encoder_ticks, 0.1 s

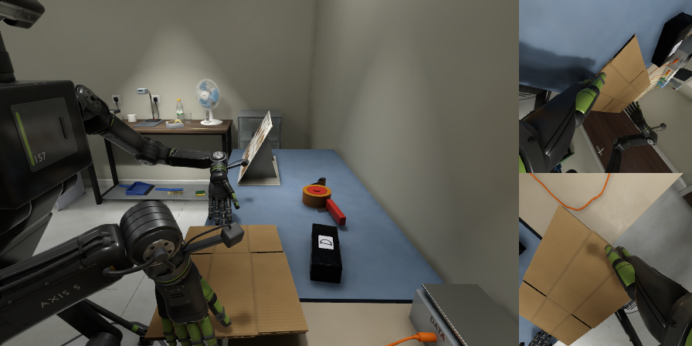R joints 41 50 -36 98 76 -88 115, 484 -224 105, 2 83 -55, 16 -55 -82, 31, tips 55 104 75, 27 146 93, 4 155 100, -18 146 96, -40 125 82. L joints 22 42 -25 82 117 -72 86, 469 160 112, 1 -95 31, -15 30 94, 28, tips 55 -104 74, 27 -141 100, 5 -152 103, -17 -145 98, -40 -124 84. Torso joints 429. Base. Camera 587 -629 498, 1 93 -37, 100 -1 0
2511,2621,1633,3160,2909,1042,3361,31,55,104,75,27,146,93,4,155,100,-18,146,96,-40,125,82,2297,2529,1761,2982,3382,1232,3026,28,55,-104,74,27,-141,100,5,-152,103,-17,-145,98,-40,-124,84,429,0,0,2048

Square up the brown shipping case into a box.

2509,2613,1634,3165,2916,1048,3369,29,55,104,75,27,143,98,4,153,103,-18,144,98,-39,120,88,2294,2516,1763,2973,3395,1227,3015,26,56,-103,75,27,-143,97,3,-150,106,-18,-144,98,-40,-125,83,429,0,0,2048
